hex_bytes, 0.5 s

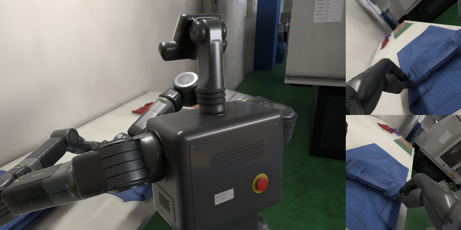R -108 542 915, 8 98 18, 40 -20 90, 0, tips 16 39 125, 22 54 126, 4 51 127, -13 47 122, -28 49 109. L -303 555 1002, 8 98 18, -40 19 -90, 1, tips 14 -36 125, 21 -52 126, 3 -52 127, -13 -47 121, -27 -49 110. Base. Camera 1405, -1 33 94, 100 3 0

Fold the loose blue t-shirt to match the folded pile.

80682D80A800800800FFF8008008008008008008008008008008008008008008007FD7D280C800800800FFF8008008008008008008008008008008008008008008007E582C7FB
